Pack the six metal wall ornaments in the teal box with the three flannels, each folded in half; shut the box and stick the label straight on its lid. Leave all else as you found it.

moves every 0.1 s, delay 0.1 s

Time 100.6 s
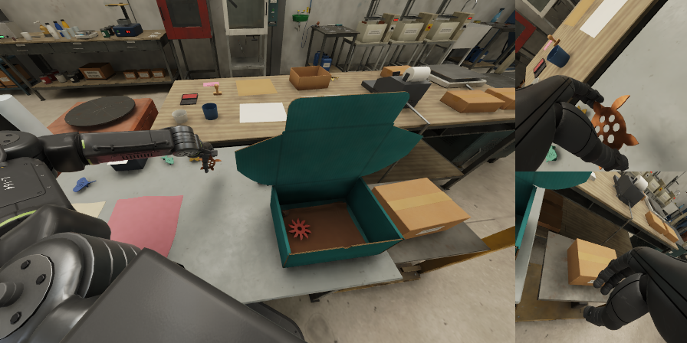C549 R620580265500600500541500591025t513521604i518558605m503557605r489558602l477560591e615560172 L452615365500600500495500400072t512502605i519417606m505417606r491464547l482465543e390552299 E525548

L484481462500507500500
L484481462499507500500e480516454
L484480462499507500500
L484481462499507500500
L486483464499507500500
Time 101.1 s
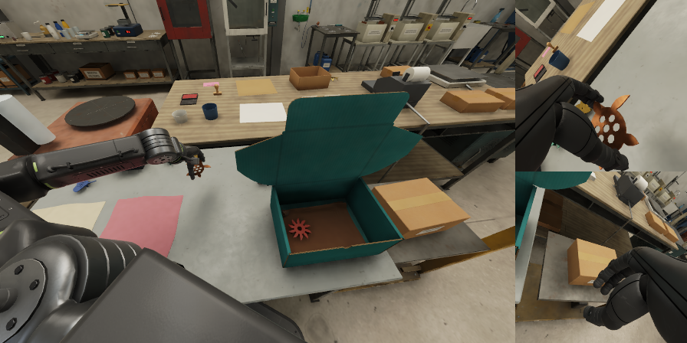C549 R620580265500600500541500591025t513521604i518558605m503557605r489558602l477560591e615560172 L445607350500600500485500401072t512502605i519417606m505417606r491464547l482465543e381558279 E525548

L487485468500506500500
L490487476
L492491483500503500500
L495494490
hold
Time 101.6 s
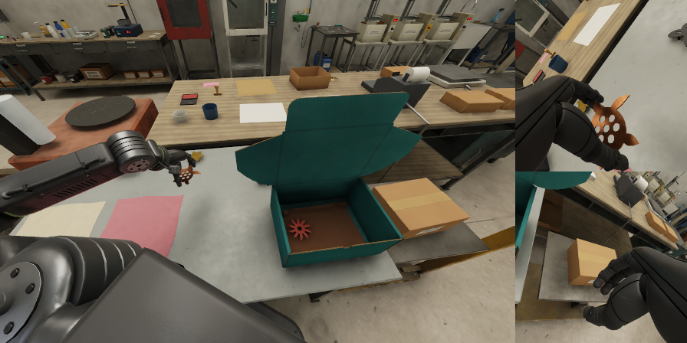C549 R620580265500600500541500591025t513521604i518558605m503557605r489558602l477560591e615560172 L441602340500600501479501402072t512502605i519417606m505417606r491464547l482465543e378561267 E525548

hold
hold
hold
B499497500
B497487500
B494473501
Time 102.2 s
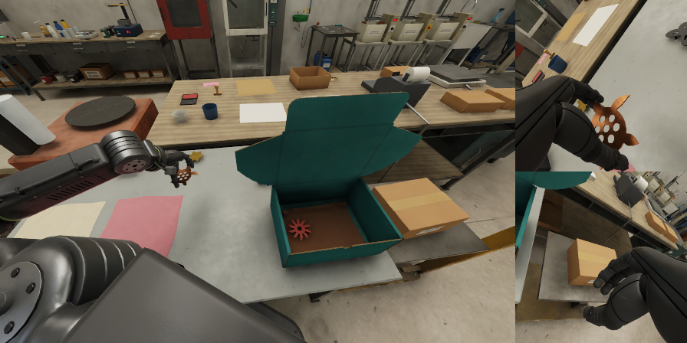C549 R620580265500600500541500591025t513521604i518558605m503557605r489558602l477560591e615560172 L441602339500600500478500402072t512502605i519417606m505417606r491464547l482465543e379561266 E525548

B492460501
B489449501
B488442501
B487438501
B487439501
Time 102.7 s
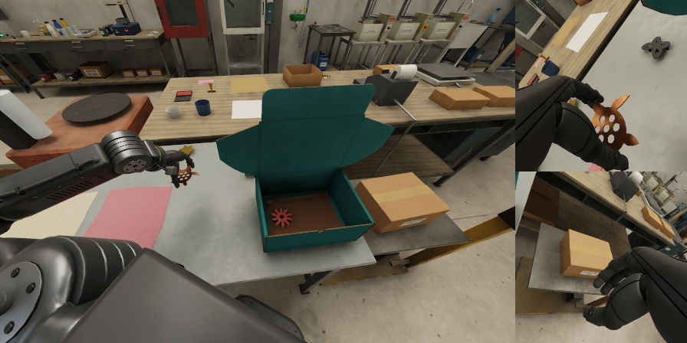C549 R620581265500600500542500591025t513521604i518558605m503557605r489558602l477560591e615560171 L441601339500600500478500402072t512502605i519417606m505417606r491464547l482465543e379561266 E525548

L498501500 B487443501
B489451501
B492461500
B495475500
B498489500
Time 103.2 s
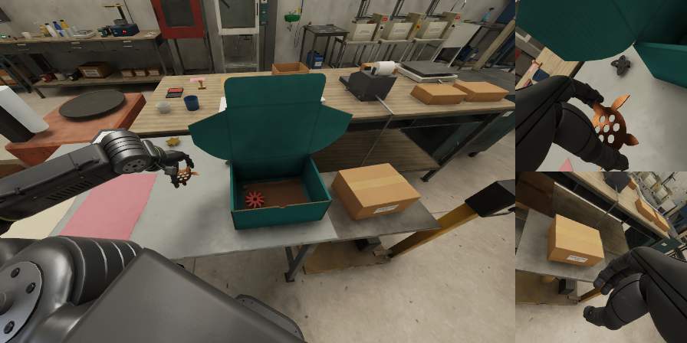C548 R619581266500600501541500591025t513521604i518558605m503557605r489558602l477560591e614560173 L440601339500600501478500402072t512502605i519417606m505417606r491464547l482465543e378562267 E525548

hold
hold
hold
hold
hold
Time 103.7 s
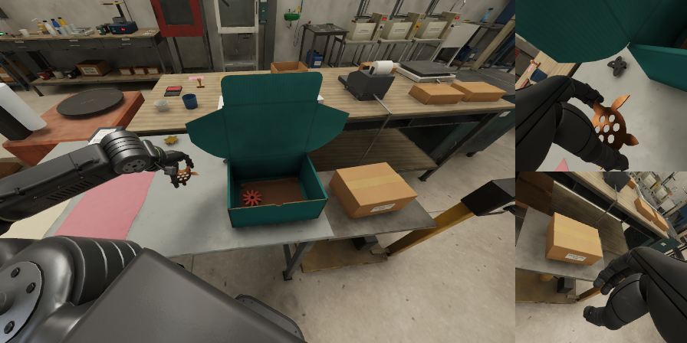C549 R620580265500600500541500591025t513521604i518558605m503557605r489558602l477560591e615560171 L441602339500600500478500402072t512502605i519417606m505417606r491464547l482465543e379561266 E525548

hold
hold
hold
L503499500
L508499501500499500500
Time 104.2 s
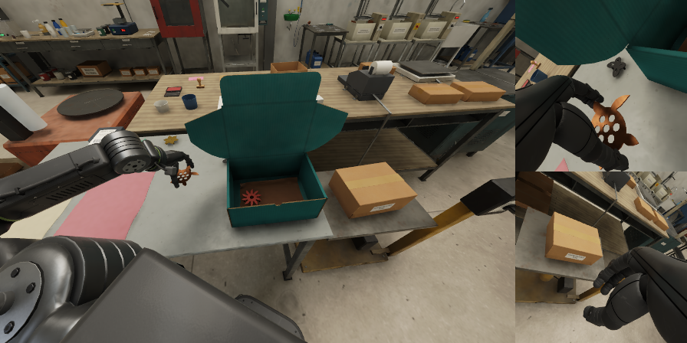C549 R620580265500600500541500591025t513521604i518558605m503557605r489558602l477560591e615560172 L441602339500600500478500402072t512502605i519417606m505417606r491464547l482465543e378561266 E525548

L517498502500498500500
L525497504500497500500
L533497505500496500500t502492501i500505501m500504500
L539496507500495500500
L543496507500495500500
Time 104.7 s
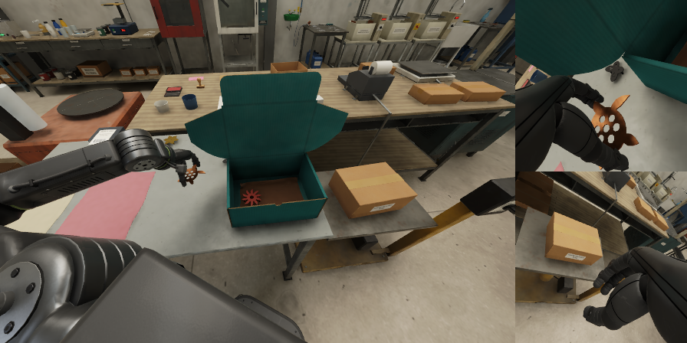C549 R620580265500600500541500591025t513521604i518558605m503557605r489558602l477560591e615560172 L447601340500600500481500402072t512502605i520417606m505417606r491464547l482465543e380559275 E525548

L545496507500495500500
L545496507500495499500
L545496507500495499500t499492500m500503500
L545496507501495499500
L545497506501495500500e541478551
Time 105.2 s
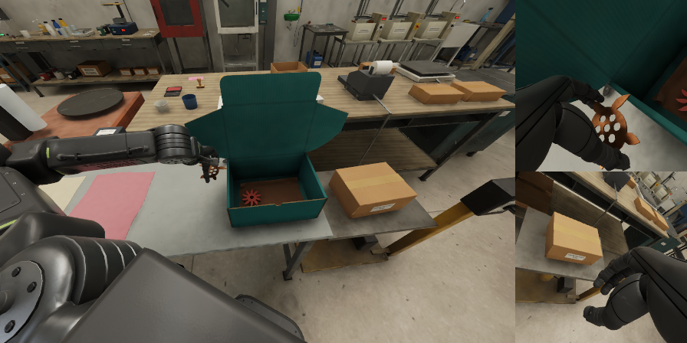C549 R620581265500600500541500591025t513521604i518558605m503557605r489558602l477560591e615560172 L464600343500600500488500401072t513502605i520417606m505417606r491464547l482465543e388551296 E525548

L545498506501495500500
L545499506500496500500e548476544
L545501507500496499500e550473539
L545501507500496499500e554469535
L545501507500495499500e557465530
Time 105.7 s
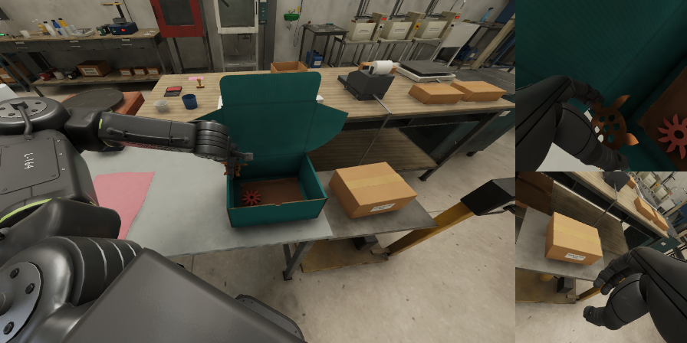C549 R620581265500600500542500591025t513521604i518558605m503557605r489558602l477560591e614560172 L483600346500600500495500400072t513502604i520417606m505417606r491464547l482465543e409540318 E525548

L545500507500495500500e560465526
L545500507501495500500e561468521
L544501507501496500500e561471516
L543502506501496500500e559476512
L540504506500496500500e554486510
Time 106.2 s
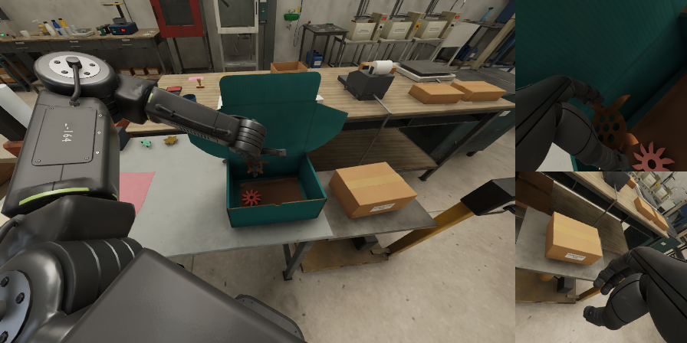C549 R620581265500600500542500591025t513521604i518558605m503557605r489558602l477560591e614560172 L501601349500600500501500400072t513502604i520418606m505417606r491464547l482465543e432528326 E525548

L534509505e546495508
L527515504500497499500
L517523503
L509529502
L503534501
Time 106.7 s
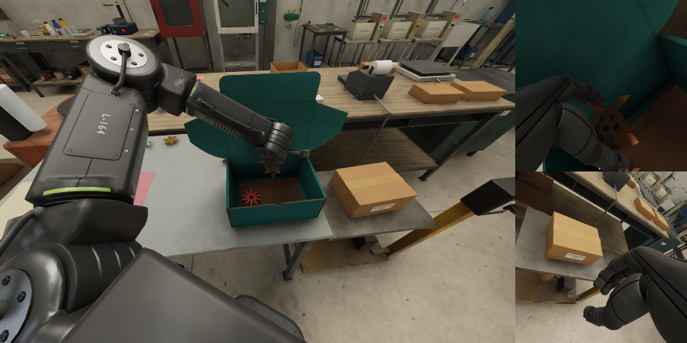C549 R619581265500600500542500591025t513521604i518558605m503557605r489558602l477560591e614560172 L512605351500600500505500400072t513502604i520417606m505417606r491464547l482465543e445527328 E525548

L500536501
L499537501t499492501i499505501m502503500e512521506
L499537500e512521505
L499535500e508525505
L498532500
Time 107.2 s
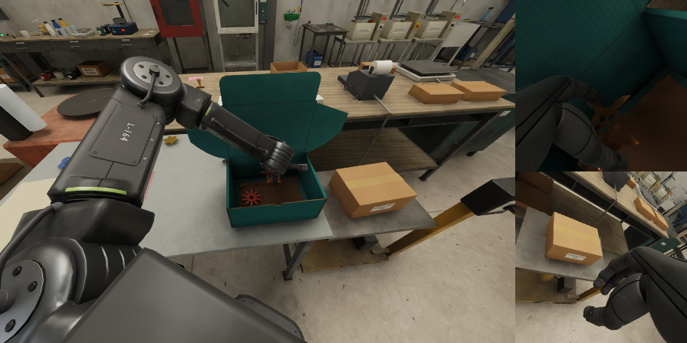C549 R620581265500600500541500591025t513521604i518558605m503557605r489558602l477560591e614560171 L514620352500600500505500400072t512502604i520418606m506417606r491464547l482465543e450537331 E525548

L498528500
L498523500
L499519499t501492501i498505501m500503500
L499517499
L499515499
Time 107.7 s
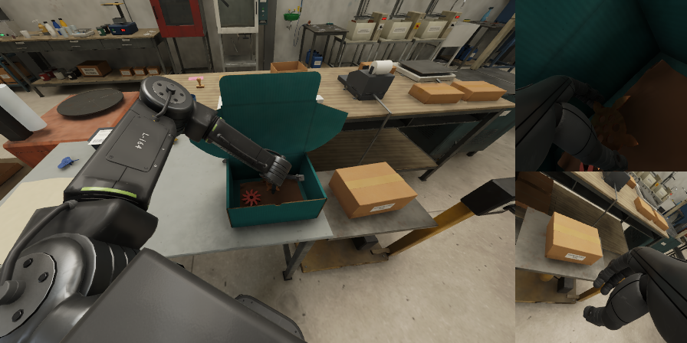C549 R619580265500600500541500591025t513521604i518558605m503557605r489558602l477560591e614560171 L514630352500600500505500400072t512502604i520418606m506417606r491464547l482465543e452544332 E525548

L499515499
L499513500
L498512500
L498509500
L498506500
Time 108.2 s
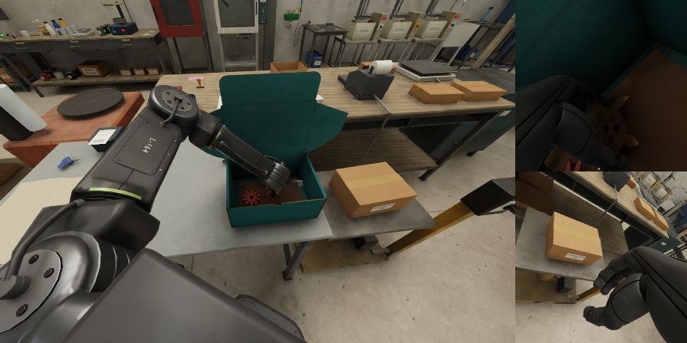C549 R619581265500600500541500591025t513521604i518558605m503557605r489558602l477560591e614560171 L514635352500600500505500400072t512502604i519418606m505417606r491464547l482465543e453547333 E525548

L499503499
hold
L499500499t501489501i500504500m500503500
hold
hold
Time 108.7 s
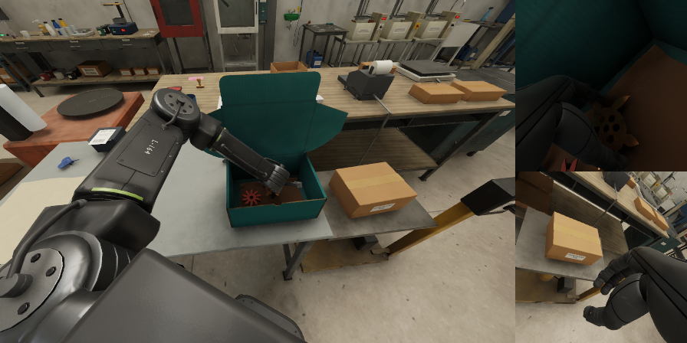C549 R619581265500600500541500591025t513521604i518558605m503557605r489558602l477560591e614560172 L514637352501600500505500400071t512501604i520418606m505417606r491464547l482465543e453549333 E525548

hold
hold
L498500500
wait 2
Lt501492501
Lt501499501i500500501m501500500r500500502l500500501
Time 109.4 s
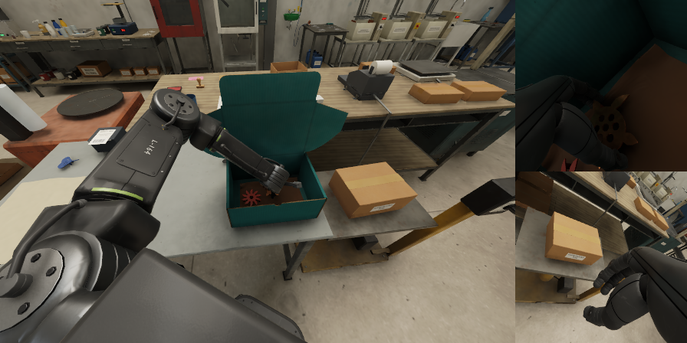C549 R619581265500600500541500591025t513521604i518558605m503557605r489558602l477560591e614560171 L513637352501600500505500400071t512501605i520417605m505417606r491464547l482465543e453549333 E525548

Lt500506500i500496500m500496500r500503505l500501503
Lt500508499i500495500m500495500r500501504l501502504
Lt500508498i499496499m500495500r500501503l500501503
Lt500504499r500500502
Li500499500m500499500l500500501
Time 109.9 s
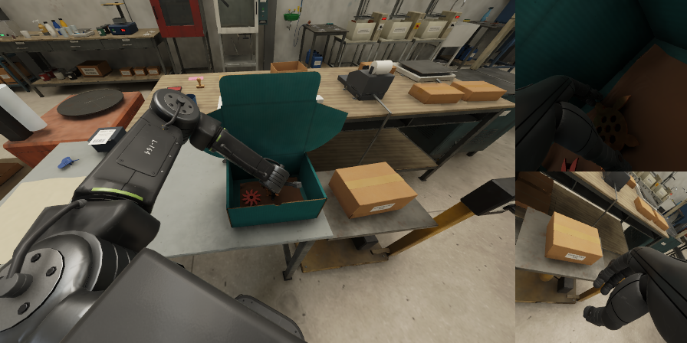C549 R619581265500600500541500591025t513521604i518558605m503557605r489558602l477560591e614560172 L513637352501600500505500400081t512510603i520412605m505411606r492466553l481466547e453549333 E525548

Lr500500502l500500501
Ll500500501
Lr500500502l500500501
hold
Ll501500501
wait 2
L499497499l500501501
L499495499
L499490499e500492500
Re501499501 L499486499e501489500
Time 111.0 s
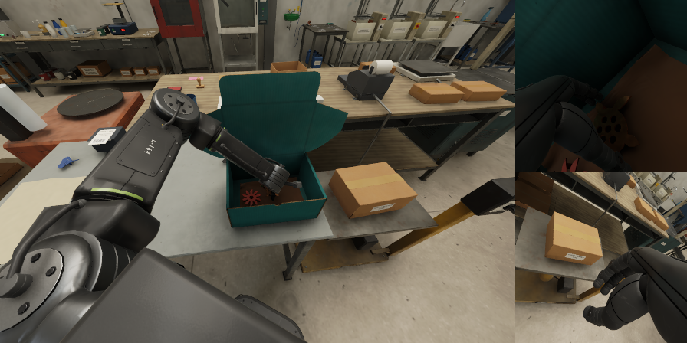C549 R619581265500600500541500591025t513521604i518558605m503557605r489558602l477560591e614560171 L513637352501600500505500400081t512510603i520412605m505411606r492466555l482467550e452548333 E525548

L498480499
L498475499500501500500
L498468499500502501500
L497463498500503501500
L497458496500504500500e488473495
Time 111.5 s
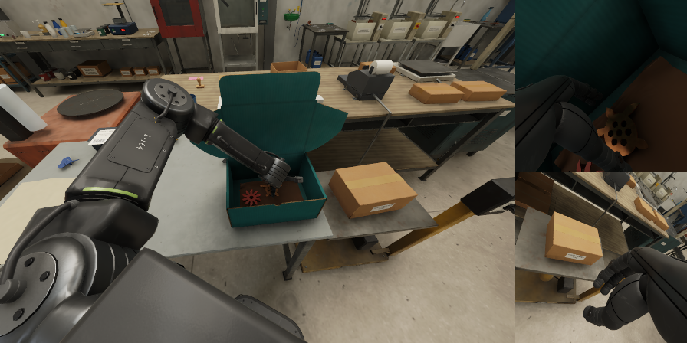C549 R619581265500600500541500591025t513521604i518558605m503557605r489558602l477560591e614560171 L513629352500600500505500400081t512510603i520412605m505411606r492466555l482467550e451543332 E525548

L496455495500504500500
L496453494500504500500
L495453495500505500500
L496456495500505500500
L496460496500504500500
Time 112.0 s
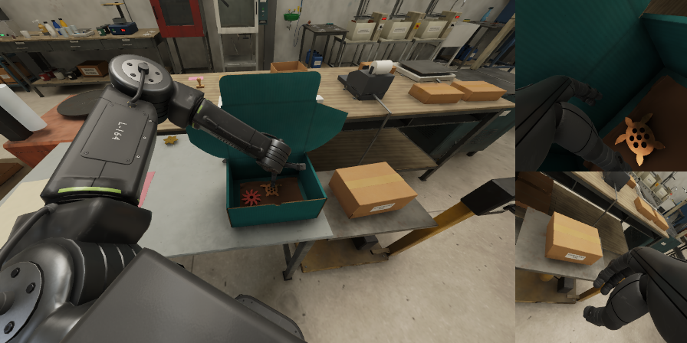C549 R619580265500600500541500591025t513521604i518558605m503557605r489558602l477560591e614560172 L512611350500600500498500400081t512510603i520412605m505411606r492466555l482467550e443531329 E525548

L497469496500503501500e492481493
L497478498e494486495
L498487498
hold
hold
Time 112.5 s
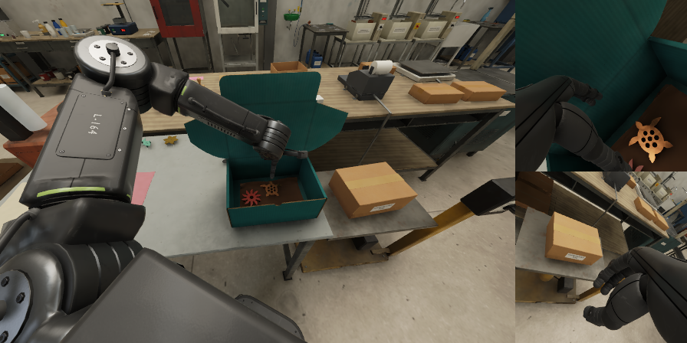C549 R620581265500600500541500591025t513521604i518558605m503557605r489558602l477560591e614560172 L511601349499600500495500400081t512510603i520412605m505411606r492466555l482467550e440526328 E525548

hold
hold
L495499499500501499500t500496501i500504501m500504500
L491500498500502499500m500502500
L482500497500504500500t500499500
L473500496500506500500t500497501
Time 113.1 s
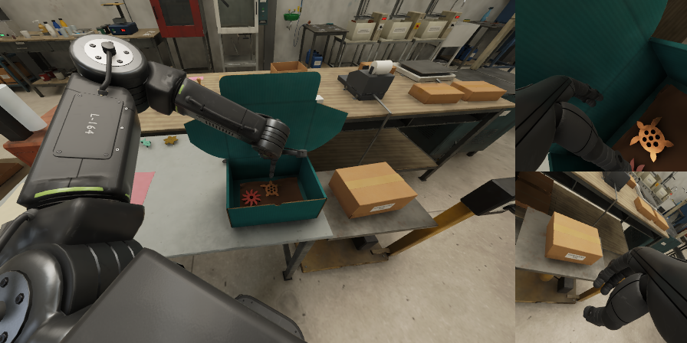C549 R619581265500600500541500591025t513521604i518558605m503557605r489558602l477560591e614560172 L510600349500600500494500400079t513507604i520416606m505413606r492466555l482467550e437526327 E525548

L464500495500508500500t500499501m500502500
L457501494500510500500
L454501493500511500500e443509479
L452501493500511500500t500501500e440518475
L453501492500511500500e438529471
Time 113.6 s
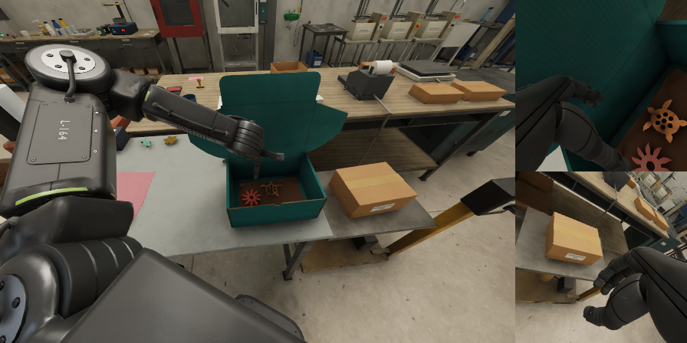C549 R620581265500600500541500591025t513521604i518558605m503557605r489558602l477560591e614560172 L496601347500600501482500402077t513505605i520416606m505415606r492466555l482467550e418530321 E525548

L453501492499511500500e438540466
L452501493500511500500e439544459
L451501493500511500500e444543453
L452502493500511500500e449540449
L453502494500512500500
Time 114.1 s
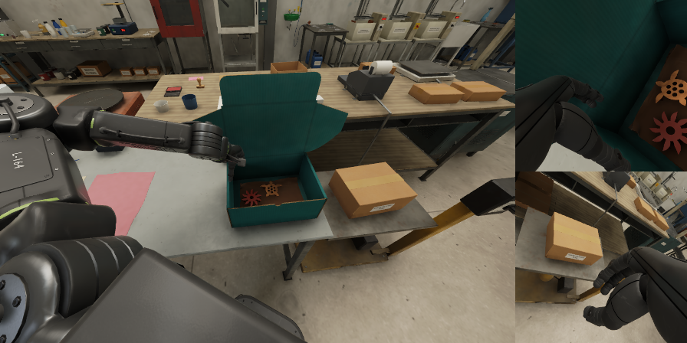C549 R620581265500600500541500591025t513521604i518558605m503557605r489558602l477560591e614560172 L480601345500600500469500405078t513506605i520416606m505415606r492466555l482467550e399542309 E525548

L454504495500514501500
L455505496500516501500
L455506496500517501500
L456507497500518500500
L456507497500519500500
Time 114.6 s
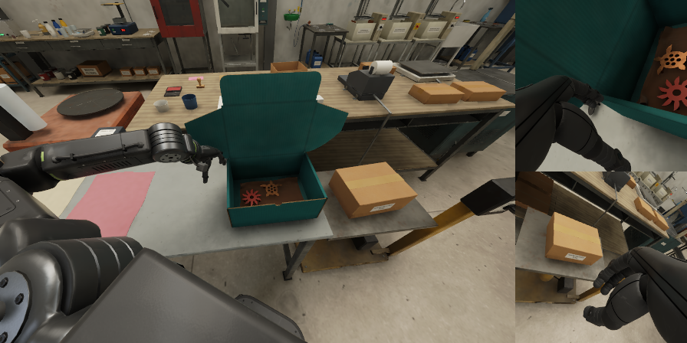C549 R620580265500600500541500591025t513521604i518558605m503557605r489558602l477560591e615560172 L461603343500600500450500413078t513506605i520416606m505415606r492466555l482467550e382557284 E525548

L456507497500519500500
L456507497501519500500
L457507497501519500500
L460506497501518500500
L465506498500516500500
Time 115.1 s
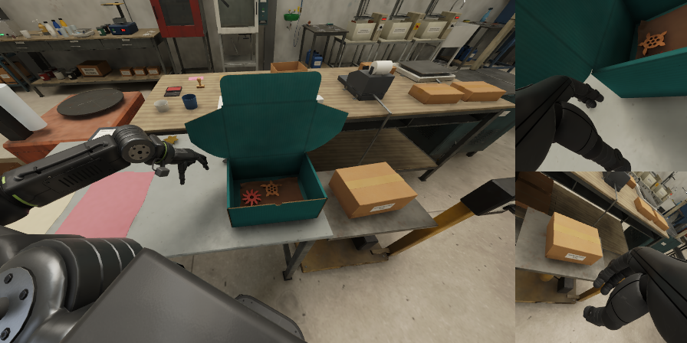C549 R620580265500600500541500591025t513521604i518558605m503557605r489558602l477560591e615560172 L446605343500600500432500427078t513506605i520416606m505415606r492466555l482467550e379562271 E525548

L473504498500513500500
L481503498500509501500
L489502499
hold
L498500499500501500500
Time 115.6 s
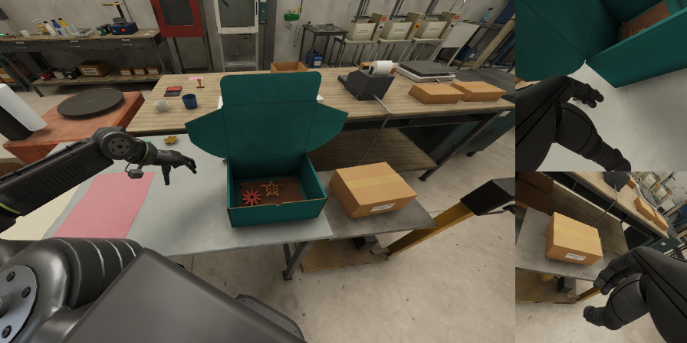C549 R620580265500600500541500591025t513521604i518558605m503557605r489558602l477560591e615560172 L435607342500600500420500439078t513506605i520416606m505415606r492466555l482467550e379564266 E525548

hold
hold
hold
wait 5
B501503500
B503513500
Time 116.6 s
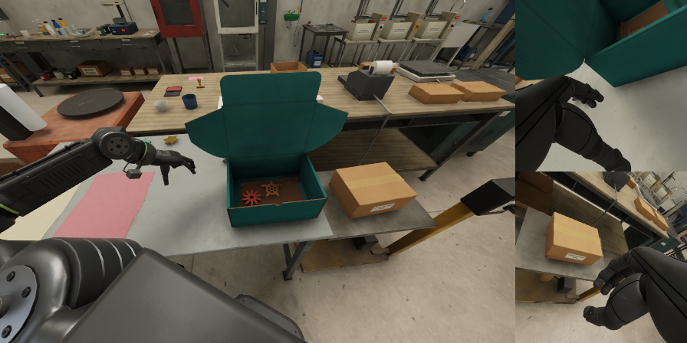C549 R620580265500600500541500591025t513521604i518558605m503557605r489558602l477560591e615560172 L435607342500600500420500440078t513506605i520416606m505415606r492466555l482467550e379564265 E525548

L500500500 B505527499
B508540499
B511551499
B513558500
B513562499
